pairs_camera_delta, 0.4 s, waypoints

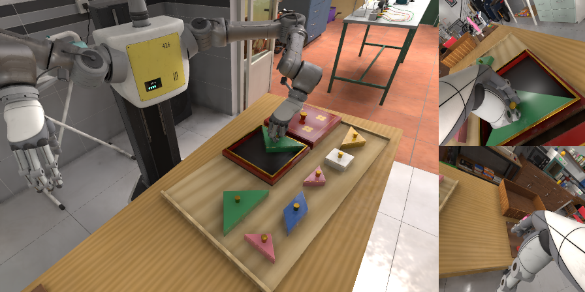R -367 43 561, 5 77 63, 36 58 -73, 104, tips 9 -10 133, 25 112 135, 6 113 135, -11 113 131. L 211 -36 908, 3 76 64, 72 -46 51, 8, tips 16 -37 134, 26 -62 135, 7 -61 135, -11 -46 62. Camera 609, -5 -78 -63

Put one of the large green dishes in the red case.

R: position x=+0 y=+0 z=+0 index index_x=+0 index_y=+0 index_z=+0 middle middle_x=+0 middle_y=+0 middle_z=+0 | L: position x=+0 y=+1 z=+1 grip=+33 thumb thumb_x=-3 thumb_y=+18 thumb_z=-1 index index_x=-2 index_y=-20 index_z=-1 middle middle_x=+0 middle_y=-13 middle_z=+0 ring ring_x=+0 ring_y=+2 ring_z=+9
